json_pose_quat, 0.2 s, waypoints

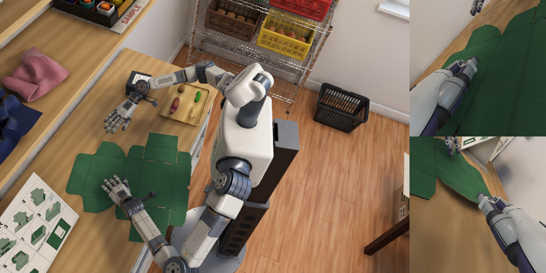R 560 -277 868, 19 22 -96, 45 85 28, 30, tips 56 104 74, 27 143 97, 5 153 102, -18 145 97, -40 123 85. L 483 94 842, 13 -21 -97, -64 73 -24, 20, tips 56 -104 74, 27 -142 99, 5 -137 116, -17 -144 98, -40 -123 85. Base. Camera 275 860 2366, -7 -61 -79, -98 -9 15
{"right": {"position": [0.560, -0.277, 0.868], "rotation": [0.067, 0.243, 0.959, 0.129], "gripper": 0.030, "thumb": [0.056, 0.104, 0.074], "index": [0.027, 0.143, 0.097], "middle": [0.005, 0.153, 0.102], "ring": [-0.018, 0.145, 0.097], "little": [-0.040, 0.123, 0.085]}, "left": {"position": [0.483, 0.094, 0.842], "rotation": [0.025, -0.345, 0.930, -0.122], "gripper": 0.020, "thumb": [0.056, -0.104, 0.074], "index": [0.027, -0.142, 0.099], "middle": [0.005, -0.137, 0.116], "ring": [-0.017, -0.144, 0.098], "little": [-0.040, -0.123, 0.085]}, "base": [0.000, 0.000, 0.000]}

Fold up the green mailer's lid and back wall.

{"right": {"position": [0.559, -0.283, 0.834], "rotation": [0.088, 0.244, 0.958, 0.122], "thumb": [0.055, 0.104, 0.074], "middle": [0.005, 0.153, 0.101], "ring": [-0.017, 0.145, 0.097]}, "left": {"position": [0.428, 0.107, 0.847], "rotation": [-0.024, -0.272, 0.955, -0.119], "gripper": 0.028, "thumb": [0.055, -0.104, 0.074], "index": [0.027, -0.143, 0.097], "middle": [0.004, -0.150, 0.106], "ring": [-0.018, -0.144, 0.097]}}
